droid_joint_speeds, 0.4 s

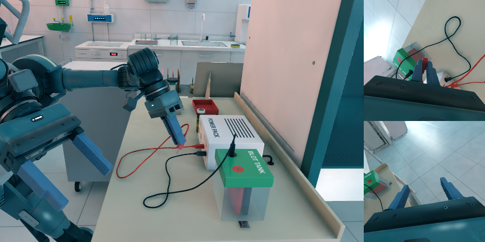R joints 119 70 -90 128 -117 90 -109, 474 -320 1107, 77 -23 -60, -29 -96 0, 79. L joints 92 13 -69 82 -114 92 -75, 569 -9 1029, 47 -15 -87, -53 73 -42, 12. Torso joints 309. Base. Camera 648 -622 1344, -11 91 -39, 99 13 4

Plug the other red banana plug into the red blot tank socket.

[0.00, 0.00, 0.00, 0.00, 0.00, 0.00, 0.00, 0.28, 0.16, -0.19, -0.18, -0.39, -0.18, -0.24, -0.72, 1.00, 0.000, 0.000, 0.000, 0.000]
